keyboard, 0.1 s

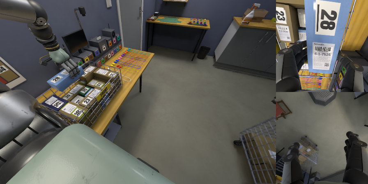R 452 219 113, 0 100 0, -54 0 84, 126, tips 0 -75 145, 23 74 147, 0 74 147, -23 74 147. L -420 372 484, 0 100 0, -93 0 38, 72, tips 0 47 145, 23 -43 147, 0 -43 146, -23 -43 146. Base. Head 29 49. Camera 614, 0 75 66, 100 0 0

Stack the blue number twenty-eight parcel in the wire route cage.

L> f12 s1 x15
